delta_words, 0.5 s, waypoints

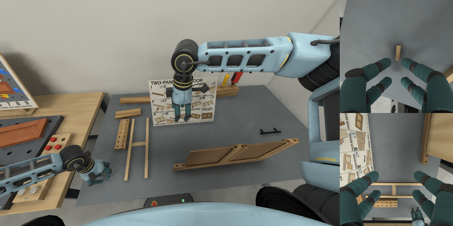R 40 358 294, 0 100 0, 12 0 -99, 56, tips 19 -36 131, 19 36 131, -19 36 131, -19 -36 131. L -328 631 108, 7 99 -9, 81 0 59, 16, tips 19 16 131, 19 -16 131, -19 -16 131, -19 16 131. Base. Camera 663, 0 78 63, 100 0 0

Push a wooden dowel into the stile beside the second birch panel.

R right 0 tipaway 0 open 1t500500500i500500500m500500500 L right 2 down 14 away 1 cw 4 close 1t500500500i500500500m500500500r500500500 B500500500
